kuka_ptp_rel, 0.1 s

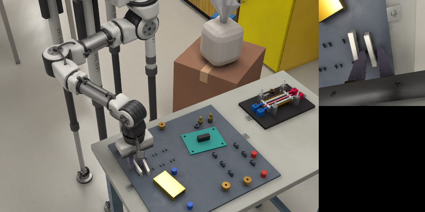R joints 99 89 -92 107 88 -88 23, 581 -345 22, 0 0 -100, -26 -97 0, 22. Torso joints 675. Base. Camera 1258 -885 1038, -54 52 -66, 70 72 0

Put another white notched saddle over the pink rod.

GRIP(0.0)
